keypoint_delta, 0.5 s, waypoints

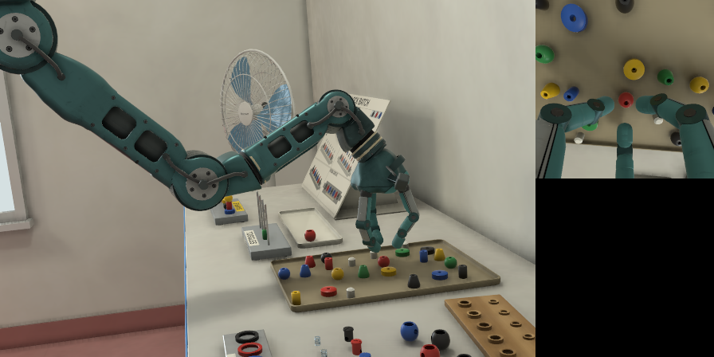R 175 331 1099, 0 100 0, -96 0 28, 29, tips 0 -22 152, 20 11 152, -20 11 152. Base. Camera 1163, -2 18 98, 100 9 0

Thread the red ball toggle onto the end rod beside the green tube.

R499531500503499500495499502t500501500i500500500m500500500 B500500500
